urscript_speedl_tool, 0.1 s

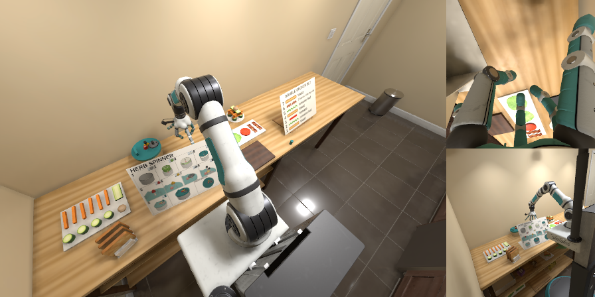R -233 717 670, -1 100 0, 63 1 78, 37, tips 0 -26 147, 110 -36 132, 16 22 147, -16 22 147, -113 -36 129. Base. Camera 1740, 0 79 62, 100 0 0

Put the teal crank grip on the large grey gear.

speedl(in_tool([-0.191, 0.185, 0.009, 0.00, 0.00, 0.00]), a=5)
rq_move(197)
set_thumb([0.000, 0.000, 0.000])
set_index([0.000, 0.000, 0.000])
set_middle([0.000, 0.000, 0.000])
set_ring([0.000, 0.000, 0.000])
set_little([0.000, 0.000, 0.000])
set_base([0.000, 0.000, 0.00])
